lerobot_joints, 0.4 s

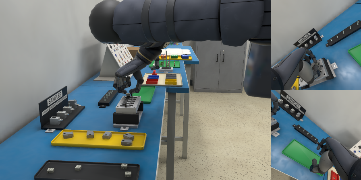R joints 111 67 -122 107 78 -41 27, 553 -306 110, 0 0 -100, 94 33 0, 22, tips 17 21 107, 17 72 108, 6 44 74, -10 41 66, -21 39 60. L joints 88 1 -100 92 54 -97 117, 512 -64 71, 0 0 -100, -91 -41 0, 2, tips 18 -34 106, 20 -57 108, 6 -45 63, -10 -43 56, -22 -42 51. Torso joints 688. Base. Camera 73 739 331, 44 -86 -26, -89 -45 -1
{"right_j1.pos": 111.2, "right_j2.pos": 67.0, "right_j3.pos": -122.3, "right_j4.pos": 107.4, "right_j5.pos": 77.6, "right_j6.pos": -41.0, "right_j7.pos": 27.2, "right_grip.pos": 23, "right_thumb_x.pos": 16.8, "right_thumb_y.pos": 21.4, "right_thumb_z.pos": 106.5, "right_index_x.pos": 16.8, "right_index_y.pos": 72.2, "right_index_z.pos": 107.8, "right_middle_x.pos": 6.4, "right_middle_y.pos": 43.8, "right_middle_z.pos": 73.8, "right_ring_x.pos": -9.6, "right_ring_y.pos": 40.5, "right_ring_z.pos": 65.9, "right_little_x.pos": -21.3, "right_little_y.pos": 39.1, "right_little_z.pos": 59.7, "left_j1.pos": 87.6, "left_j2.pos": 1.2, "left_j3.pos": -100.0, "left_j4.pos": 92.5, "left_j5.pos": 54.0, "left_j6.pos": -97.0, "left_j7.pos": 116.7, "left_grip.pos": 2, "left_thumb_x.pos": 17.7, "left_thumb_y.pos": -33.9, "left_thumb_z.pos": 106.3, "left_index_x.pos": 19.6, "left_index_y.pos": -57.2, "left_index_z.pos": 108.2, "left_middle_x.pos": 6.4, "left_middle_y.pos": -45.3, "left_middle_z.pos": 62.6, "left_ring_x.pos": -9.9, "left_ring_y.pos": -42.8, "left_ring_z.pos": 56.0, "left_little_x.pos": -21.8, "left_little_y.pos": -41.9, "left_little_z.pos": 50.8, "t1.pos": 687.6, "forward.pos": 0.0, "left.pos": 0.0, "turn_left.pos": 0.0}

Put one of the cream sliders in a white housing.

{"right_j1.pos": 111.2, "right_j2.pos": 67.0, "right_j3.pos": -122.3, "right_j4.pos": 107.4, "right_j5.pos": 77.7, "right_j6.pos": -41.0, "right_j7.pos": 27.2, "right_grip.pos": 23, "right_thumb_x.pos": 16.3, "right_thumb_y.pos": 21.5, "right_thumb_z.pos": 105.9, "right_index_x.pos": 16.8, "right_index_y.pos": 72.0, "right_index_z.pos": 107.7, "right_middle_x.pos": 6.4, "right_middle_y.pos": 43.9, "right_middle_z.pos": 73.7, "right_ring_x.pos": -9.7, "right_ring_y.pos": 40.0, "right_ring_z.pos": 66.3, "right_little_x.pos": -20.7, "right_little_y.pos": 39.3, "right_little_z.pos": 59.0, "left_j1.pos": 87.0, "left_j2.pos": 1.0, "left_j3.pos": -100.5, "left_j4.pos": 92.2, "left_j5.pos": 53.5, "left_j6.pos": -96.7, "left_j7.pos": 116.9, "left_grip.pos": 0, "left_thumb_x.pos": 18.5, "left_thumb_y.pos": -41.6, "left_thumb_z.pos": 102.2, "left_index_x.pos": 20.4, "left_index_y.pos": -49.4, "left_index_z.pos": 103.9, "left_middle_x.pos": 6.4, "left_middle_y.pos": -44.5, "left_middle_z.pos": 63.1, "left_ring_x.pos": -10.0, "left_ring_y.pos": -43.0, "left_ring_z.pos": 55.9, "left_little_x.pos": -21.4, "left_little_y.pos": -41.9, "left_little_z.pos": 50.7, "t1.pos": 687.6, "forward.pos": 0.0, "left.pos": 0.0, "turn_left.pos": 0.0}
